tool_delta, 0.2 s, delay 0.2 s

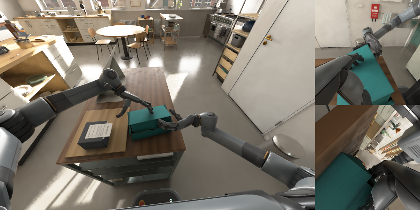R 45 452 340, -82 -3 57, -57 0 -82, 96, tips 17 -10 123, 29 106 124, 6 104 125, -18 103 121. L -112 429 330, 6 79 -61, -96 -12 -26, 96, tips 17 37 106, 32 -130 107, 6 -131 107, -21 -131 103. Base. Camera 1413, 0 72 69, 100 0 0

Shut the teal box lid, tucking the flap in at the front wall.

R498504493501500500499t500500499i500502499m500499500r500500501 L497499514500483497500t500500500m500501500r500503502 B500500500
